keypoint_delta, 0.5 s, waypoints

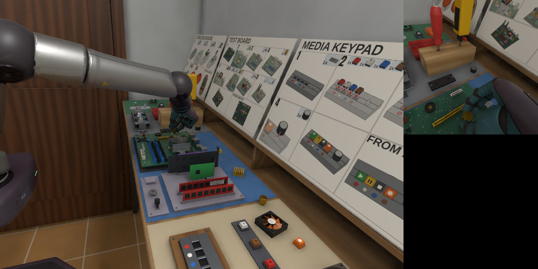R -77 303 777, -37 90 25, 57 1 82, 11, tips 15 34 124, 24 59 125, 6 60 125, -10 43 56, -22 41 51. Base. Camera 372, 2 38 92, 100 -6 0

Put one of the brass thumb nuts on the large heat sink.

R499500499510501509497501491t502515495i499491497m500492496r500500500l500500500 B500500500
